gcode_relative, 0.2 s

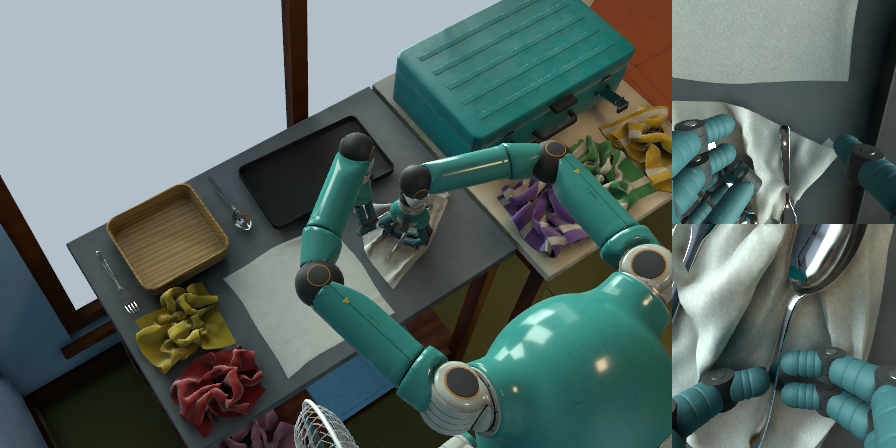R 524 12 787, 0 1 -100, -78 -63 0, 6, tips 0 -17 130, 12 6 131, -12 5 131. L 601 106 867, -4 0 -100, 100 -1 -4, 70, tips 0 44 146, 12 -43 147, -12 -43 147. Base. Camera -211 707 2466, 43 -29 -85, -53 -85 2

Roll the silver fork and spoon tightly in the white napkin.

T1 G91 G1 X0.0 Y0.0 Z0.0 A0.0 B0.0 C0.0 S2.7
T1 M100 (thumb) 0.0 2.1 -0.3
T1 M100 (index) 0.0 -2.3 0.1
T1 M100 (middle) 0.0 -1.9 -0.5
T2 G91 G1 X0.0 Y0.0 Z0.0 A0.0 B0.0 C0.0 S70.0
